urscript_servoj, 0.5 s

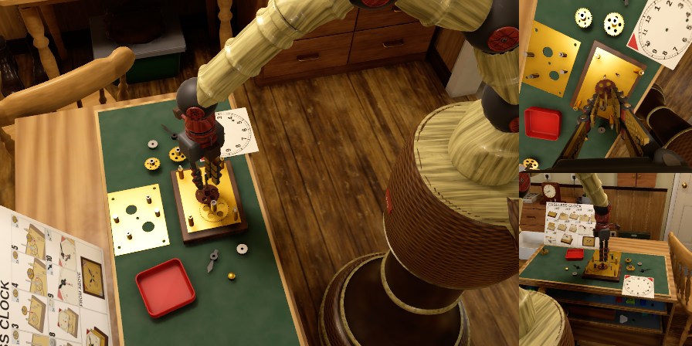R joints 2 30 30 81 0 38 -133, 650 -20 126, -1 0 -100, -76 -65 0, 25. Torso joints 385. Base. Camera 556 718 1220, -3 -57 -82, -100 1 3
servoj([0.0361, 0.5219, 0.5287, 1.4222, 0.0064, 0.6690, -2.3201])
rq_move(206)
set_torso([0.385])
set_base([0.000, 0.000, 0.0000])

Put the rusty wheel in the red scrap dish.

servoj([0.0358, 0.5870, 0.5518, 1.3922, 0.0058, 0.6108, -2.3195])
rq_move(254)
